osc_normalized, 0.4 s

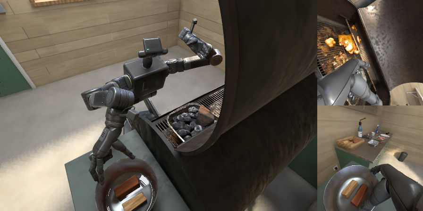R 684 -453 1124, 46 4 -88, 16 -99 3, 96, tips 15 -12 123, 23 106 124, 6 106 125, -10 40 66, -21 39 60. L 349 190 1229, 63 -77 12, -75 -57 32, 96, tips 15 12 123, 21 -106 124, 4 -106 125, -13 -107 122, -28 -104 102. Camera 933 -455 1620, -59 39 -71, 55 84 0

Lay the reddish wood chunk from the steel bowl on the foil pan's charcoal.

[0.099, 0.017, -0.245, -0.040, 0.276, -0.001, -1.00, 0.000, 0.000, 0.000, 0.000, 0.000, 0.000, 0.000, 0.000, 0.000, 0.000, 0.000, 0.000, 0.000, 0.000, 0.000, 0.000, -0.001, 0.000, 0.000, 0.000, 0.000, -1.00, 0.000, 0.000, 0.000, 0.000, 0.000, 0.000, 0.000, 0.000, 0.000, 0.000, 0.000, 0.000, 0.000, 0.000, 0.000]
